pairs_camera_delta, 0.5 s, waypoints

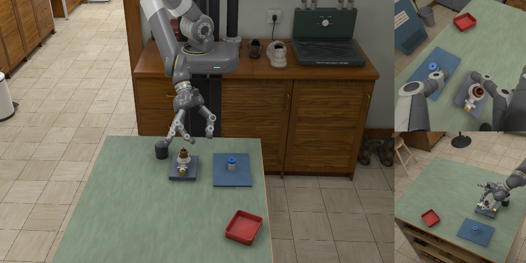R 10 16 1534, 32 93 -15, -90 25 -35, 44, tips 0 -35 176, 30 125 157, 0 33 178, -30 121 160. Camera 996, -2 -84 -54

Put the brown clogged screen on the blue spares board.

position x=-62 y=+18 z=+15 rotation rx=-0.1 ry=+10.9 rz=+7.4 thumb thumb_x=+0 thumb_y=+0 thumb_z=+0 index index_x=+0 index_y=-1 index_z=+1 middle middle_x=+0 middle_y=+0 middle_z=+0 ring ring_x=+0 ring_y=+3 ring_z=-3
